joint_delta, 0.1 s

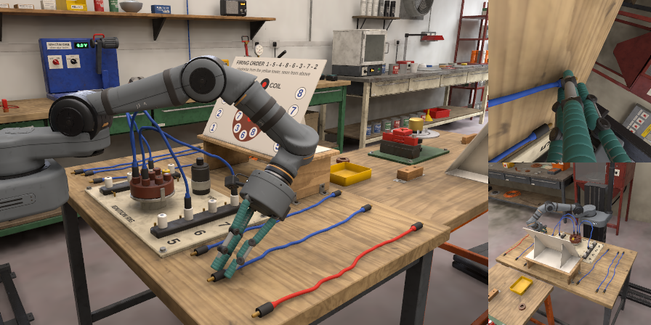R joints 24 19 66 68 -60 98 -31, 341 -391 25, -70 -4 -71, -31 -88 35, 20. Torso joints 732. Base. Camera -46 -970 446, 58 76 -29, 79 -61 -1

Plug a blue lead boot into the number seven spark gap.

R500500495502499503498480
